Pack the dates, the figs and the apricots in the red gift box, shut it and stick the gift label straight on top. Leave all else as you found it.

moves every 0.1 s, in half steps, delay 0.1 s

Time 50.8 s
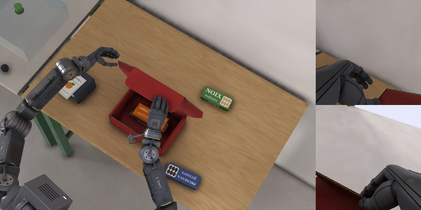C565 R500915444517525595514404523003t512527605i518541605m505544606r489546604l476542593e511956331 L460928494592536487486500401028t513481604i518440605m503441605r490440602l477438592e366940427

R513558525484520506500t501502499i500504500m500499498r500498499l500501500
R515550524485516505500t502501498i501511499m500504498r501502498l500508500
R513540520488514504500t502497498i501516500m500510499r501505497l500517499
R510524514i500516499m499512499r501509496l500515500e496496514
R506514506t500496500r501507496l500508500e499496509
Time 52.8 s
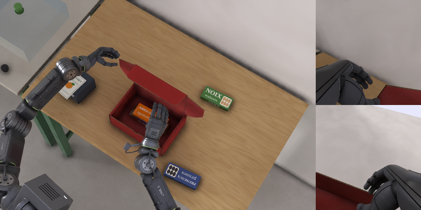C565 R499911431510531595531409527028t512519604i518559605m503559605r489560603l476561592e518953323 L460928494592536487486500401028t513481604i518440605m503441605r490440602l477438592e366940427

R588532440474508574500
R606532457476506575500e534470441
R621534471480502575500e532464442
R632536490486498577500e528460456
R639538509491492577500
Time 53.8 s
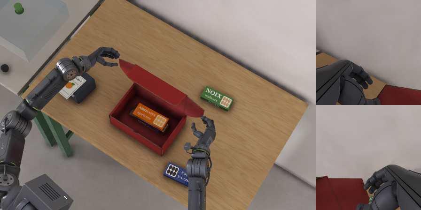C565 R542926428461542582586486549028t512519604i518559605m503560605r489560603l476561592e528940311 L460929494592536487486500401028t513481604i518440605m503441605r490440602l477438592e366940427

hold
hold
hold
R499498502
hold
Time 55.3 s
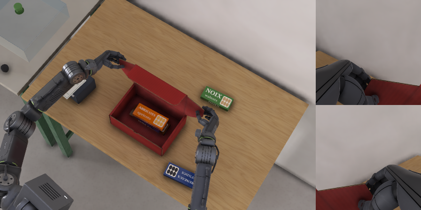C565 R542928439453536581586500551012t513526604i518552605m503550605r489549602l476550592e526939323 L467928490592536487486500401013t513475604i517447605m503451605r490451602l477449592e370941427

Rt500504500i500496500m500495500r500495500l500495500 L499498494501496498500t500496500i500505500m500505500r500505500l500505500
R496498495502504501500t500499500i500496500m500494500r500499500 Lt500494500i500507500m500505500l500505500
R496498495502504501500i500496500 L497498493499496497500t500499500i500507500r500500499
R492500490502510501500i500496500r500501499 L495498490499490497500i500506500m500501500
R485500486502520501500i500496500m501499499 L491500480499480497500t500492498i500503499m501503499r500502499l500504500
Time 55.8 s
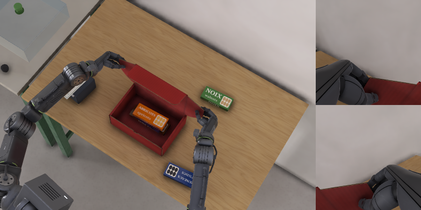C565 R542928439454535582587500549005t512527605i518547605m503543606r489547602l476544592e526940322 L467928490593535489488500401005t513472605i518453606m503457606r490454603l477455592e369942426

R472502477506534502500t501506499i499499500m501497499r500499500l501496500 L488500466499464494500t501483494i500506496m501504497r500502499l500504500
R462500471509548501500t501514496i499496498m501495498 L485500452501452491500t503476490i499509495m501507496r500503499
R451498469512552503500t502519494i499494497m500494497r501498499l501497499e456570505 L489500443501448487500t503476490m500508496r501505498l501503499
R447498471514548504500t502517493i500494496m500493496r501497499l502496499 L493500441501450484500i499508496m500509495l503503499
R445496479514540504500t502518493i500493497m501491495r501496499l504496498 L500498441501460484500t503479491
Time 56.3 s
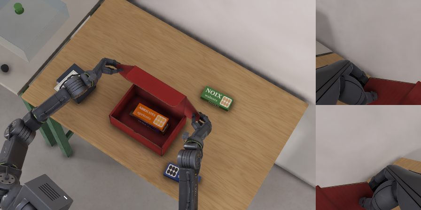C565 R538929435474533591596499528000t513530604i517542604m504543606r489547602l475543593e521948320 L464928484594533511511501401000t513468604i517457604m504456606r489453603l475457593e369950421

R446496484512530503500i499492497m501490495r500497499 L508498443500470486500i500510495m501510494l504503499
R452494490511522502500t502518493i499491497m501489495l506498499 L510496452500480488500
R461494494506514502500t502519492i499491496r500498499l505500500 L509496460500486493500
R473494497 L507496474
R484496499502504501500
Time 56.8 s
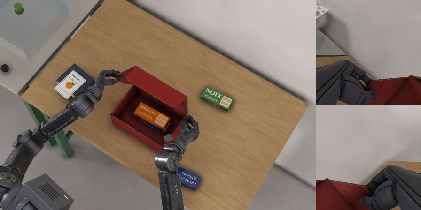C565 R530928432493526596600500507000t513532604i517542605m502542606r490544601l475539591e514957323 L465928475591527530531501405000t513468604i519457604m501457606r490455602l475462591e375960414

Lt501480491m503510495r500501500l505497501
Rm502491495l499501500
hold
hold
hold
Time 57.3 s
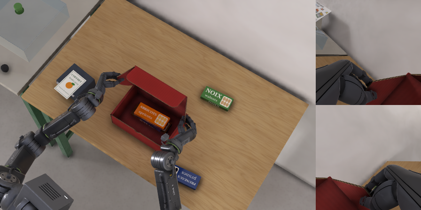C565 R528928431495526596600500505000t513531604i517541604m501541605r490543601l477541591e513958324 L466928474591527532533500406000t513468604i519457604m501457605r490456602l476462591e376961413

R481500500500496500500t501512496i500495498m502494497 L510500480501504498500t501487496i499506498m502506497l501499500
R466502502t500502500i500499500m500499500 L522502466501508498500t500498500i500501500m500501500
R451502506500492500500t500499500i500501500m500501500r500501500 L533502457501512498500t500501500i500499500m500499500r500499500l500499500
R446500513502490501500t500499500i500501500m499502500r500502500l500502500e490504515 L537500455499512497500t500501500i500499500m499498500r500498500l500499500e517504496
R450500518500490500500t500499499i500501499m500502499r500503500l500503500 L538500460498512499500t500501499i500499499m500497500r500497500l499498500
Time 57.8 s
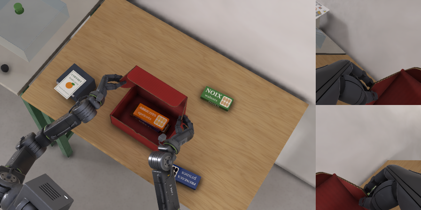C565 R525929432494526596600500507002t513529605i518544605m501543606r490543601l477541592e512959325 L468929470592526530531501405001t513470605i519456605m501457606r490456602l477461591e377962412

R456500519500492500500t500500499i500500499m500501499r500503500l500504500 L536500466t500500499i500499499m500498500r500497500l500497500
R467498514500494500500t499496499i500505499m499509500r500507501l500509500 L526500474500506500500t499503499i500495499m500491500r500496500l500490501
R480498506t499491499i499511499m500516499r500511501l500517500 Lt499509498i500488499m501485498r499487501l501481501
R497498491t499484499i499517498m502519498r500514501l500518501 L494498494t499515498i498482498m500480498r499483500l500478501
R516494475t500482500i499522498r499516501l500519501 L470494507t499519499i498477498m502483499r500480500l501479501
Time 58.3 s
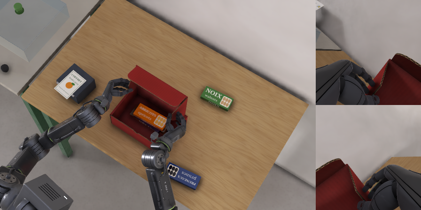C565 R517929434490526596599500511019t513522604i518554605m500553606r489551602l476551592e510959328 L474929464593526525526500404018t513477605i520445605m501447606r489449602l476452592e381962412

R539492451t500486500i499522497m502513499r500517500l501514500 L438490522t500514500i497477497m502486500r501486500l499483500
R557488434500498500500t500494500i499517497m501508500e540486431 L417488532502502501500t500507501i497482498r501490500l501489499
R563486431499490494500t500499500i500502501m501506501r501507500 L414486537505510503500t500501501i499499501
R562484440498480489500t500501500i501494502l500502500 L425484539510520507500i501507503l501497499
R555484466493464481500i501492503m501501500 L451486540517536511500i502510503e405446536
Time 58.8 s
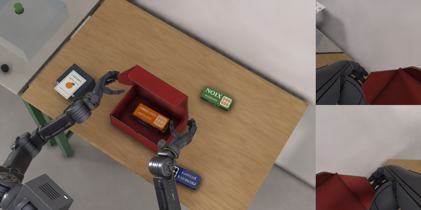C565 R525927426488526596599500513060t512504604i516582602m503573605r489572602l477572592e515958318 L463927468594526524524501403061t513495604i516417603m503427605r490428602l477427592e371961413

R547486490490450475500m500499500l500502500 L473488542522550514500m500500501l500499500
R540484504489442469500i500498501m500499500l500502499 L489488543527558517500
R538484511490436467500 L496486543529562518500i500501500
R538480515491434466500 L498484544530564520500
R543476518491436466500 L500480548530562520500
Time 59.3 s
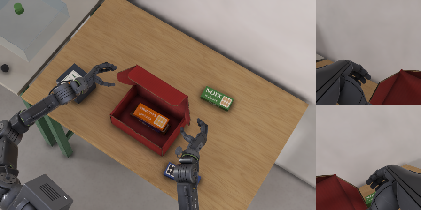C565 R533926424463536585588486545055t512505604i517573605m503573605r490573602l477573592e527944306 L458926475594535497491516402055t512494605i518427606m503426606r490427602l477425592e354947422

R545474522493438467500 L504476553530562520500
R543472530493438467500 L513472549530562520500
R534472539493434467500 L525470542527566520500
R526472545495432468500 L535470534527566520500
R514478540497440472500 L534474524524560518500
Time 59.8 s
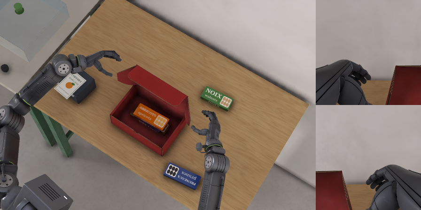C565 R541923428441553561557474578055t512505604i517573606m503573605r490573602l478572592e531930316 L459923485579552467448528419055t512494605i518427605m503426606r490427602l477425592e363932430

R507482533498452477500 L528478516520548513500
R500488519500470486500 L517486504513530509500
hold
hold
L498498496
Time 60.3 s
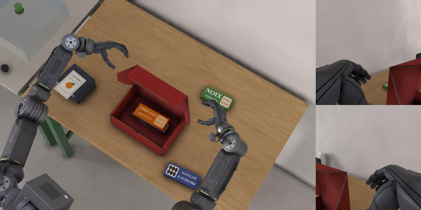C565 R543920434433563540527470592055t512505604i517573606m503573605r490573602l478572592e525919336 L464920488562563453424530442055t512494605i518427605m503426606r490427602l477425592e386916432

hold
hold
hold
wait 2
R497500498 L496500495
R495500497 L494500494
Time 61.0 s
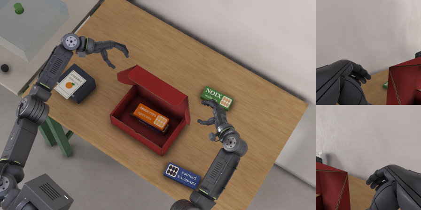C565 R543920434433563540526470592055t512505604i517573606m503573605r490573602l478572592e525919337 L464920488561564453424530443055t512494605i518427605m503426606r490427602l477425592e387915432

hold
hold
R497498498
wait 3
R483498508 L514496485
R465496520 L531496475
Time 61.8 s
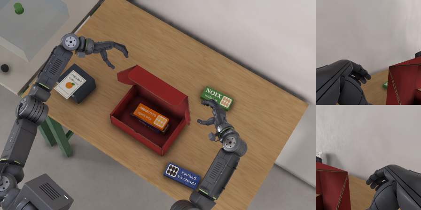C565 R543920434433563540526470592055t512505604i517573606m503573605r490573602l478572592e525919337 L464920488561564453424530442055t512494605i518427605m503426606r490427602l477425592e386916432

R445496534 L552496460
R432496542 L563498450
R428498542e490506515 L565498444
R428500534e492510509 L556500443
R433506512 L534506441
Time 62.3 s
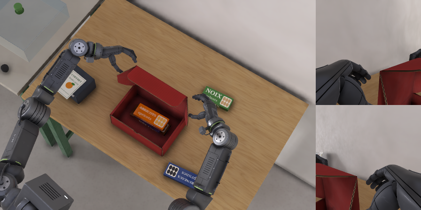C565 R532920442433563540526470592055t512505604i517573606m503573605r490573602l478572592e524921339 L475920481561564453424530443055t512494605i518427605m503426606r490427602l477425592e387920431

R438514489500500500500t501501500 L510514437e461540501
R446528465 L486526436e440548501
R450538451t502501501 L472538437t502499500
R455548447 L465548439
R458552447 L463554443
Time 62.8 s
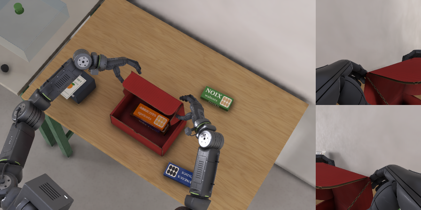C565 R522924439434564540526470592055t511505604i517573606m503573605r490573602l478572592e526927332 L476923470561564453424530442055t511494605i518427605m503426606r490427602l477425592e379927431

R462558449t502501500 L464560448
R467560452t501502500i500499500m500499500r500496500l499499499 L467562452
R473554461t501509500i500495500m500497500r500495500l499497499 L473554461t502501500
R481544471t502515499i500492500m500495499l499498499 L479544470i499502500
R498528477t502514499r500498500 L487530480m500502500
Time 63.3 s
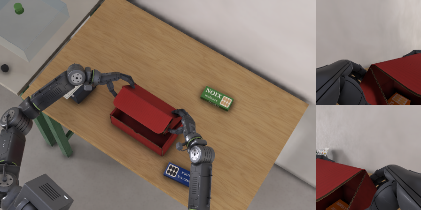C565 R515935429434563540526469591052t511508605i517572605m503573605r490572602l477569593e529936318 L469936460561564453424531442057t512495604i518426605m503426606r490426602l477425592e365938428

R519512479t502509499i500495500m500495500l500499499 Lt503499500i500501500m500502499
R540490471498502499500i500495499m500494500r499499500l500494500
R553468463498506496500t501502499m500493500r499500500l500493500 Lt503498500i500499500
R543434456494516491500t501500500i500497500r499500500l500494500e523450460 Lr499502500
R520406454491524485500t500490500i500506500m500504500l500508500 Lt503497500
